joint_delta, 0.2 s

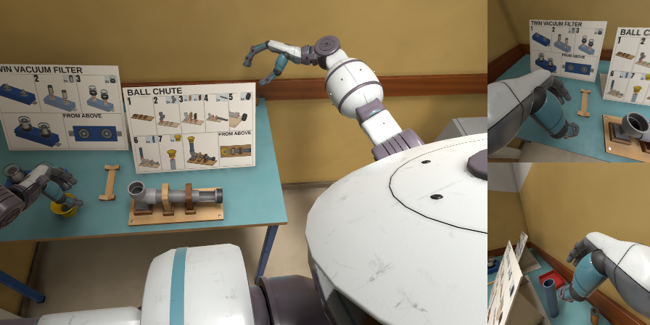R joints 62 15 -34 45 100 -60 -32, 887 -26 1030, -15 70 -70, 79 51 35, 66, tips 21 15 154, 30 101 155, 6 101 154. L joints 14 99 -46 110 55 -12 81, 496 552 953, 13 -45 -88, -90 -43 9, 61, tips 22 -17 153, 30 -98 154, 5 -99 155. Torso joints 570. Base. Camera -41 171 1803, 57 -11 -81, -12 -99 5

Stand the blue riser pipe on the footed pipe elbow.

R525469467435465502568501t500500500m500500500 L500500499500500502501501t500500500i500500500m500500500 B500500500
